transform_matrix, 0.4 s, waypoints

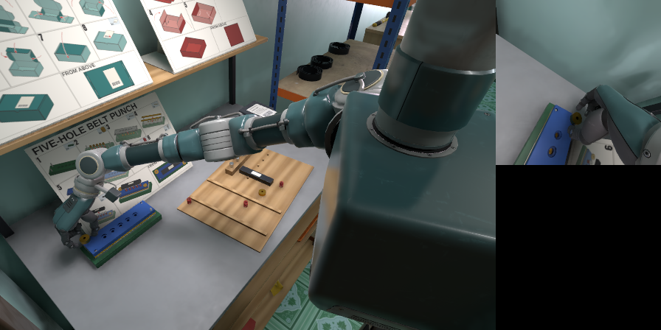R 675 -47 66, 0 0 -100, 43 90 0, 22, tips 15 21 124, 15 73 126, 7 44 74, -10 40 66, -21 39 60. Base. Camera 141 264 736, 20 -73 -66, -96 -29 3
matrix: -0.904 0.427 0.005 0.675 0.427 0.904 0.001 -0.047 -0.004 0.003 -1.000 0.066; gripper: 0.022; thumb: 0.015 0.021 0.124; index: 0.015 0.073 0.126; middle: 0.007 0.044 0.074; ring: -0.010 0.040 0.066; little: -0.021 0.039 0.060
base: 0.000 0.000 0.000

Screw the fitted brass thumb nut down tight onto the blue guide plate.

matrix: -0.905 0.426 0.005 0.675 0.426 0.905 0.001 -0.047 -0.004 0.002 -1.000 0.067; gripper: 0.014; thumb: 0.015 0.026 0.124; index: 0.015 0.066 0.126; middle: 0.006 0.044 0.074
